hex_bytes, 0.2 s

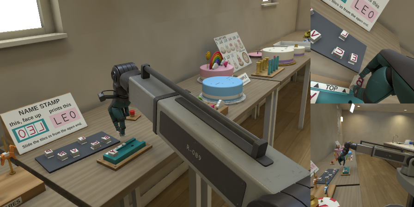R -153 423 902, 11 99 -13, -51 17 84, 4, tips 15 30 122, 15 65 123, 7 33 70, -8 29 64, -17 31 56. Base. Camera 1358, -2 34 94, 100 6 0

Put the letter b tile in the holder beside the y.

6F474E8598307B5583FFF800800800800800800800800800800800800800800800800800800
